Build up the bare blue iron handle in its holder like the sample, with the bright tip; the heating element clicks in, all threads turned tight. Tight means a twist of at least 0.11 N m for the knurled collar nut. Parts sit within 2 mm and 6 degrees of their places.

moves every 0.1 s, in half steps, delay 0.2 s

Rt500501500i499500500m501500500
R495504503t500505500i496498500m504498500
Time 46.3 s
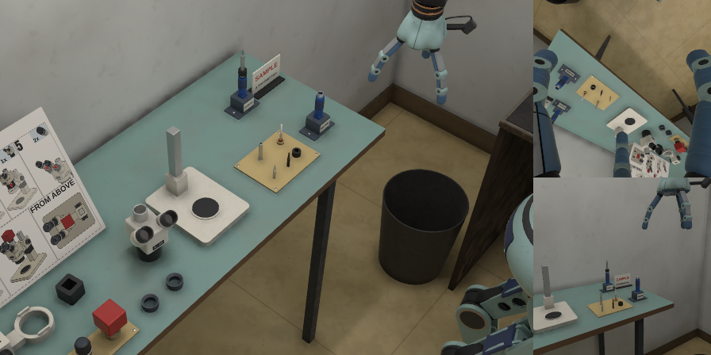C546 R584754563500600501456500410142t500418647i571541647m429541647e661667529

R488510508t500503500i498499500m502499500
R474520517t500504501i495497502m505497502
R460532526t500504500i496498500m504498500
R448542534t500511500i491495500m509495500
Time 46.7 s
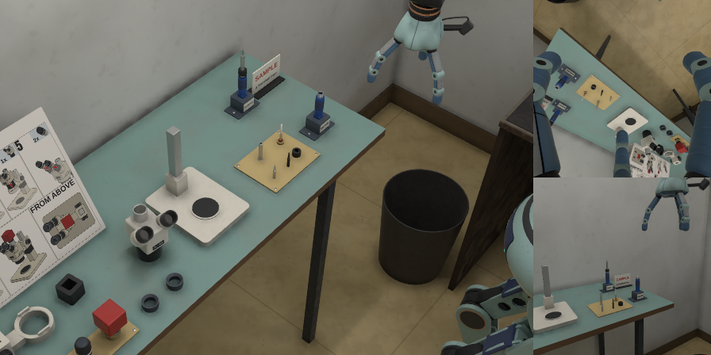C546 R582756564500600501456500410140t500422647i568539647m432539647e659667530

R439548538
R436550540t500508499i492495499m508495499
R436552541t500505499i492495499m508495499
R438552540t500505499i491495499m509495499
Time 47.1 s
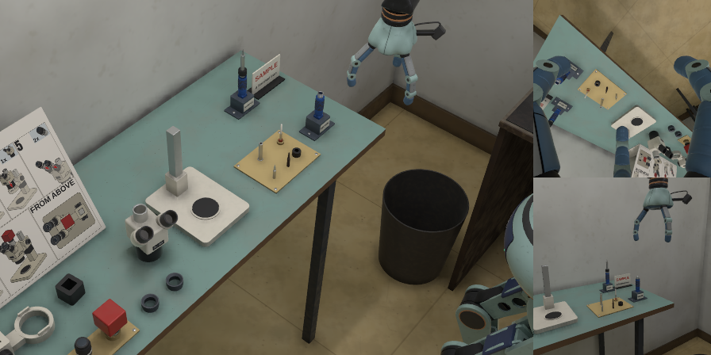C546 R570765572500600500456500410120t500432647i559534647m441534647e646670536

R438552540t500506500i496498500m504498500
R436552540t500507500i491495500m509495500
R436554540t500508500i494497500m506497500
R439554538t500508500i490494500m510494500
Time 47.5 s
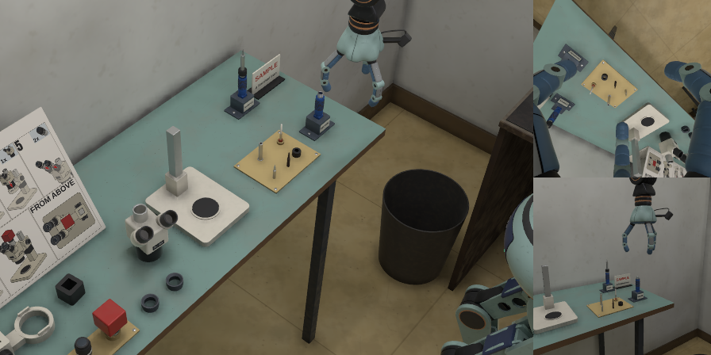C546 R557777581500600500456500410103t500439646i551530647m449530647e630677544

R441554538t500508500i495497500m505497500
R441554538t500507500i490494500m510494500
R439556538t500507500i495497500m505497500
R439558538t500511500i490494500m510494500
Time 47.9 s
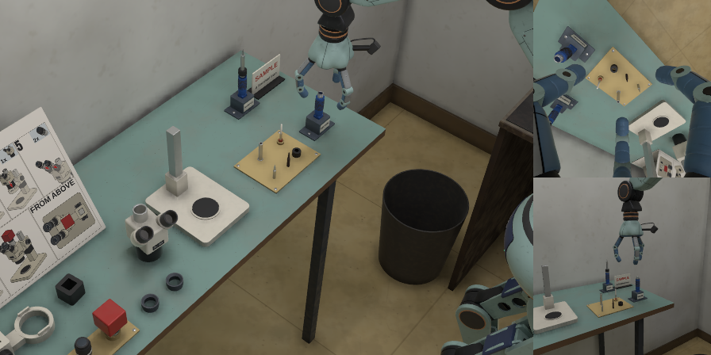C546 R543789589500600500456500410083t500449646i542524647m458524647e616688552

R441558536t500512500i495497500m505497500
R445560535t500512500i490494500m510494500
R448562534t500511500i495497500m505497500
R457556528t500511500i489494500m511494500
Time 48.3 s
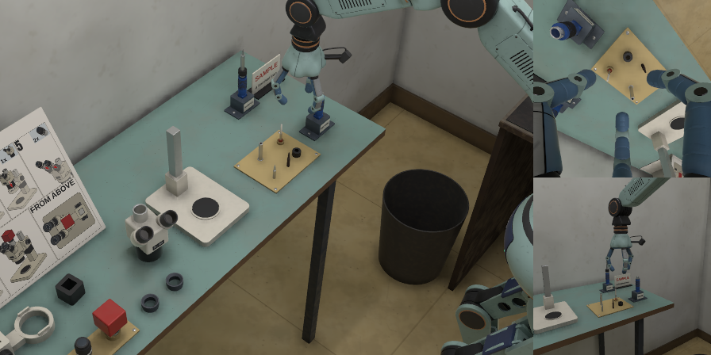C546 R530801597500600500456500410061t500461646i533519647m467519647e603703559

R467550522t500501500i498498499m503498499
R479536514t500504499i492495498m508495498
R491526506t500510500i492495500m504497500
R498512502t500502500i499500500m501500500
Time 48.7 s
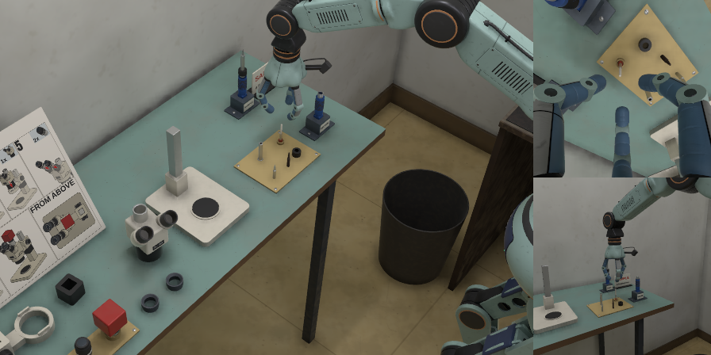C546 R522813603500600500456500410043t500470646i525515646m475515646e595718564

R500506500t500503499i496498499m505497499
Rt500504500i496498500m503498500
Rt500504501i497498501
Rt500503501i498499501m502499501
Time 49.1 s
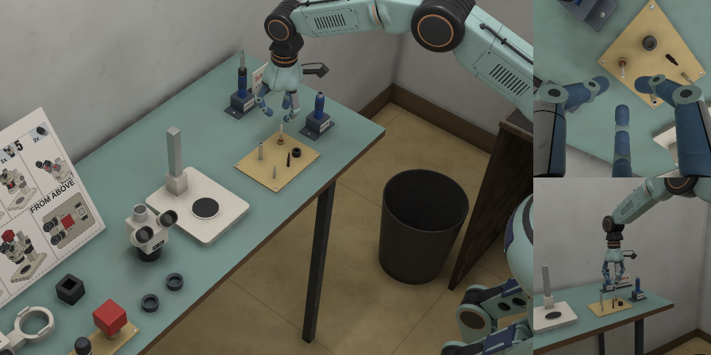C546 R521816603500600501456500410034t500475646i521512646m478513646e593721564

Rm500500501
Rt500504498i495497498m505497498
R500504500t500502499i498499499m502499499
R500512500t500505498i494497497m506497497
R502526498t500505498i494496497m506497497
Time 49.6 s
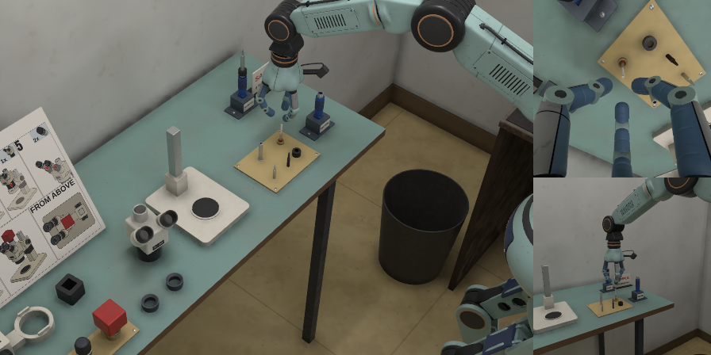C546 R521816603500600501456500410026t500479647i518510647m481511647e593721564

R502540498
R502544500t500496502i504502503m496502503
R500546500t500498502i502501502m498501502
R500544500t500496502i506503503m496502503
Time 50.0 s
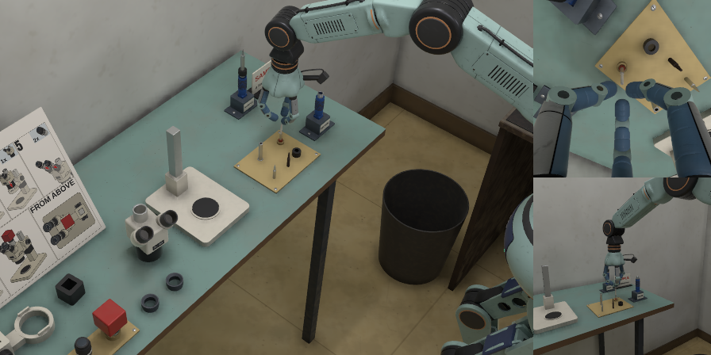C546 R522820603500600501456500410013t500485644i512507644m487507643e592723565

R500538500i503502501m498501501
R500530500
R500520500
R500512500
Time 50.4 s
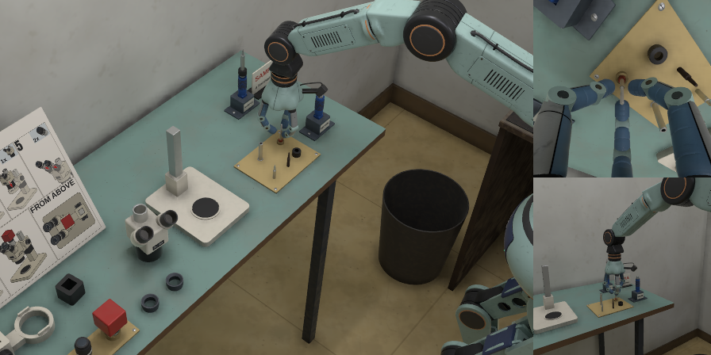C546 R522830603500600501456500410020t500482646i515508646m485509646e591728566

hold
hold
Rt500504500i496498500m503498500
hold
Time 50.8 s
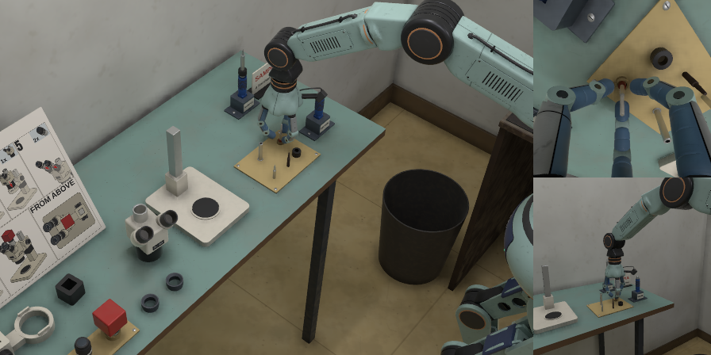C546 R522833603500600501456500410022t500481646i516509646m484509646e590730566

Rt500504500i496498500m504498500
Rt500504500i496498500m504498500
Rt500504500i496498500m504498500
Rt500504500i496498500m504498500
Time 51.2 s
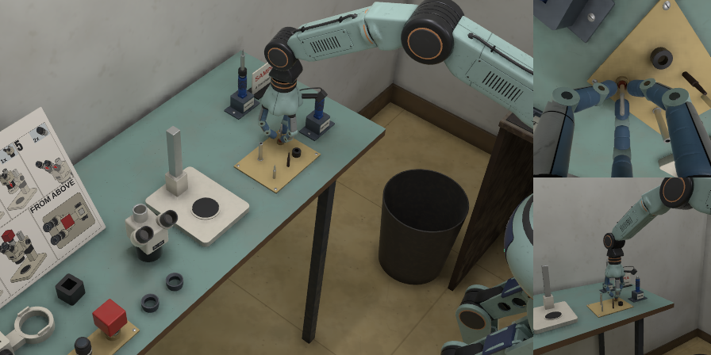C546 R522833603500600501456500410014t500485646i513507646m487508646e590730566

Rt500504500i496497500m504498500
Rt500504500i496497500m504498500
Rt500504500i496497500m504497500
Rt500499500i500500499m504497500
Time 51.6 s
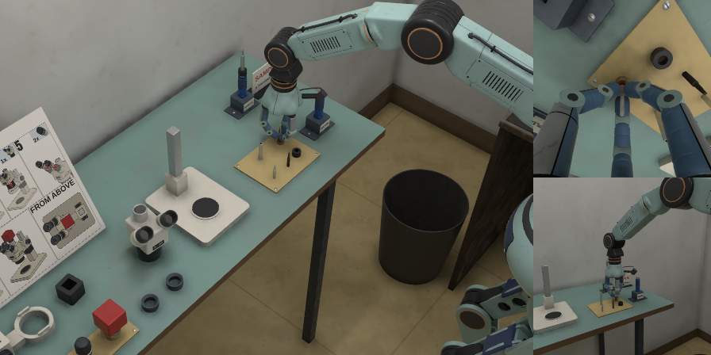C546 R522833603500600501456500410005t500490646i509505647m491505647e590730566

Rt500503498i496497497m503498498
Rt500506496i491495494m507496495
Rt500506497i492496496m505498496
Ri493496497
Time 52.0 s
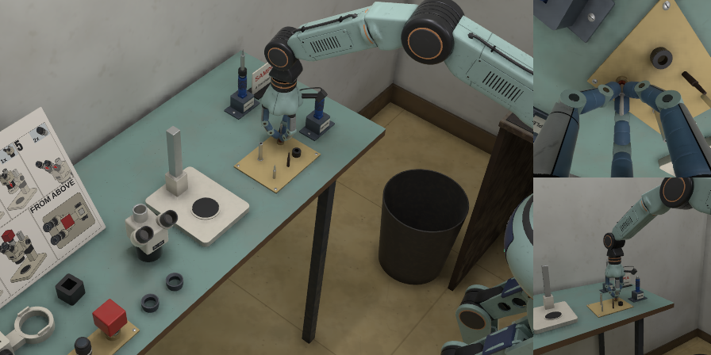C546 R522833603500600501456500410003t500490647i508505647m493504647e590730566

Ri494496497
Rm505497497
hold
R500496500
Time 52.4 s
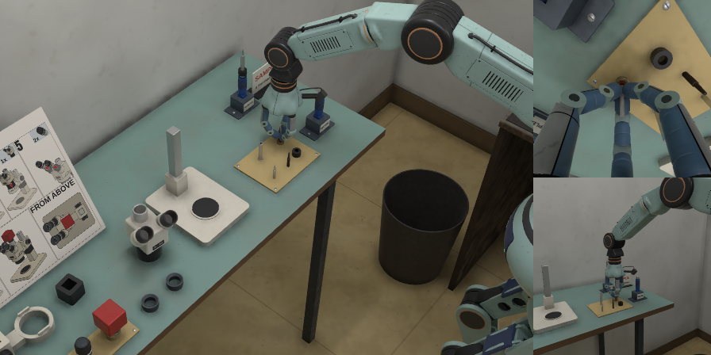C546 R522833603500600501456500410002t500491646i508505647m493505646e590730566

R500484500
R502466500
R509440506
R520418512
R536414522
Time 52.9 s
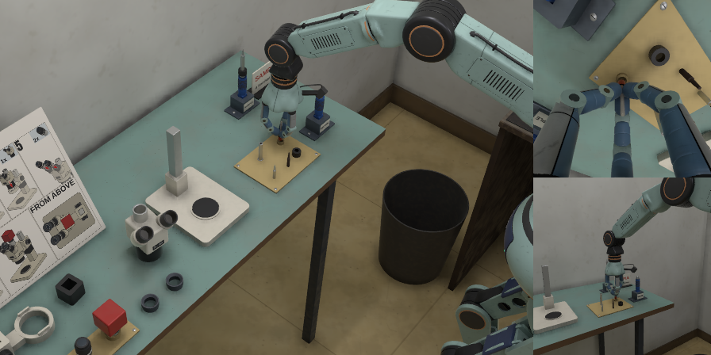C546 R522831603500600501456500410002t500491646i508505647m493504646e591727566

R549416529
R559422539
R565434542i494495496
R563452540t500506497i493494495m506496496
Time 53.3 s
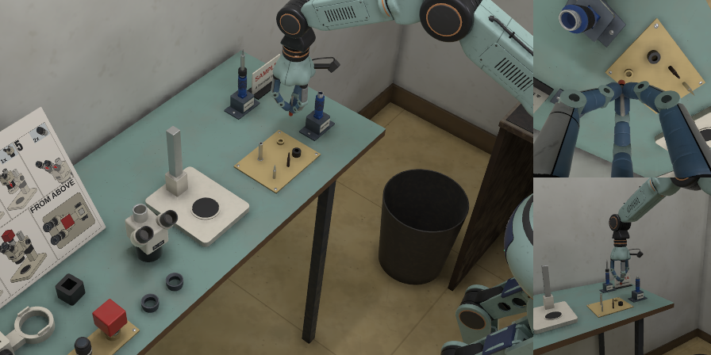C546 R529812607499600501456500410002t500491646i508505647m493504646e598714566

R552468534t500505498i494495496m505497497
R536486524500500500500i495496497
R521498515
hold
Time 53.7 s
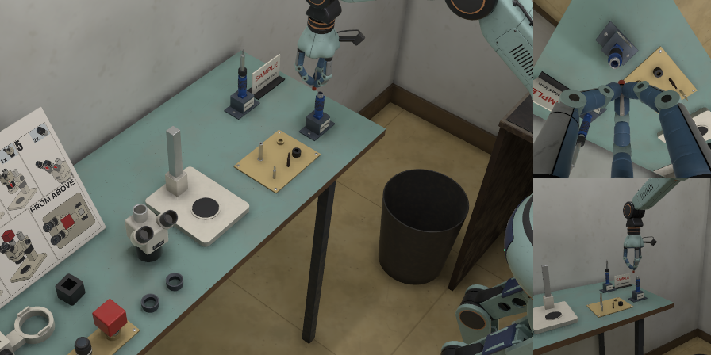C546 R541801615499600501456500410001t500491646i508504646m493504646e607704567

R502500502
R500500500
hold
R500502500
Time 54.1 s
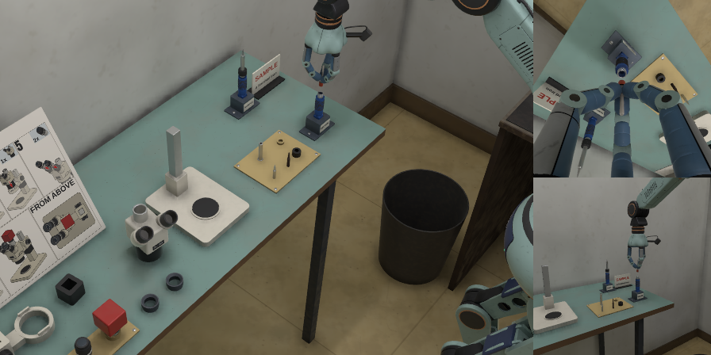C546 R545800618499600501456500410002t500491646i508504647m493504646e609703568

R500510500
R500518500
R500522500
R500524500
R500520500
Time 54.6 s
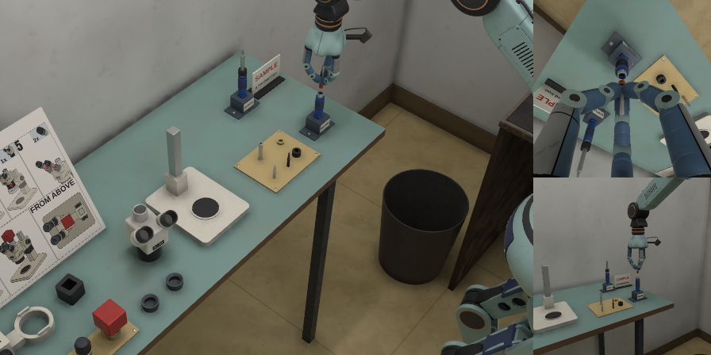C546 R545802618499600501456500410002t500491646i508504647m493504646e608703568

R500514500
R500512500
R500510500
hold
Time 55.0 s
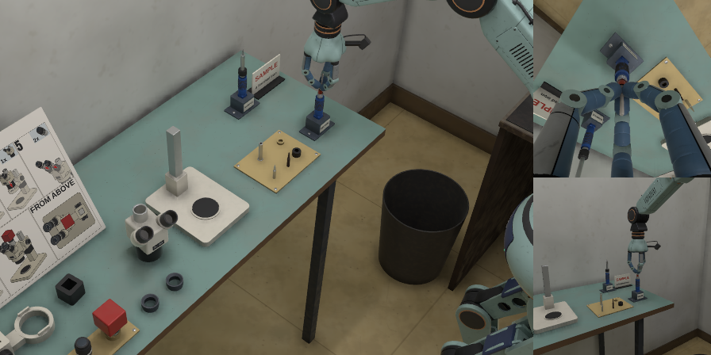C546 R545806618499600501456500410002t500491646i508504647m493504646e607705569

hold
R500500500
R500504500t500508496i491494495m508495496
R500506500t500509495i489493493m509494494
R500508500i489492493m510494494
